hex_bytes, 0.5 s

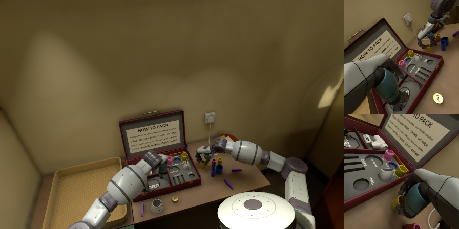R 193 1179 1080, 1 100 -1, -73 1 69, 32, tips 21 30 153, 30 81 154, 6 83 155. L -87 1023 859, 0 100 0, -16 0 -99, 47, tips 21 -24 154, 30 -91 155, 6 -92 154. Base. Camera 1249, -2 57 82, 100 3 0

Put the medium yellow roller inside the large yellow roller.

81F83D674800800800DDD80881D7F18017E37FA7FE7F47FC8008008008008008009A4800800800800800800800800800800800800
